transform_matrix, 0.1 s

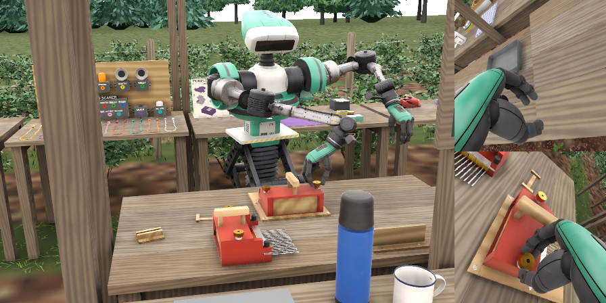R 554 -68 940, 0 0 -100, -34 -94 0, 22, tips 14 28 124, 24 66 126, 6 64 125, -10 43 56, -22 42 51. L 432 378 1008, 0 1 -100, -100 -8 0, 32, tips 15 -23 124, 24 -70 126, 6 -70 125, -10 -40 66, -21 -39 59. Base. Camera 1879 -911 1505, -90 35 -28, 37 93 -3
right matrix: 0.940 -0.341 0.001 0.554 -0.341 -0.940 0.002 -0.068 0.000 -0.002 -1.000 0.940; gripper: 0.022; thumb: 0.014 0.028 0.124; index: 0.024 0.066 0.126; middle: 0.006 0.064 0.125; ring: -0.010 0.043 0.056; little: -0.022 0.042 0.051
left matrix: 0.081 -0.997 -0.002 0.432 -0.997 -0.081 0.014 0.378 -0.014 0.000 -1.000 1.008; gripper: 0.032; thumb: 0.015 -0.023 0.124; index: 0.024 -0.070 0.126; middle: 0.006 -0.070 0.125; ring: -0.010 -0.040 0.066; little: -0.021 -0.039 0.059
base: 0.000 0.000 0.000

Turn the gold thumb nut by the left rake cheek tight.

right matrix: 0.995 0.098 -0.001 0.554 0.098 -0.995 0.002 -0.069 0.000 -0.003 -1.000 0.941; gripper: 0.025; thumb: 0.014 0.025 0.124; index: 0.024 0.067 0.126; middle: 0.006 0.067 0.125; ring: -0.010 0.043 0.055; little: -0.021 0.041 0.052
left matrix: 0.081 -0.997 -0.001 0.432 -0.997 -0.081 0.015 0.378 -0.015 0.000 -1.000 1.008; index: 0.024 -0.071 0.125; middle: 0.006 -0.071 0.125; ring: -0.010 -0.040 0.065
